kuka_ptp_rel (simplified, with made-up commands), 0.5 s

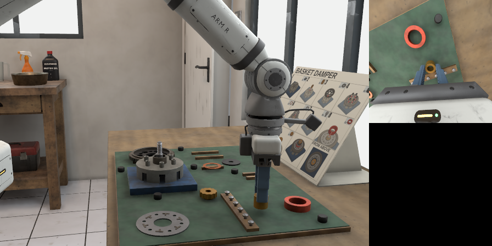R joints -8 52 82 0 46 14, 686 87 874, 0 0 -100, -11 -99 0, 27. Torso joints 539. Base. Camera 522 -593 1155, 2 98 -21, 100 -2 0

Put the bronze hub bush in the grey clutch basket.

PTP_REL {A1 -6.46, A2 -10.48, A3 12.71, A4 -0.57, A5 -2.39, A6 8.56}
GRIP(0.0)
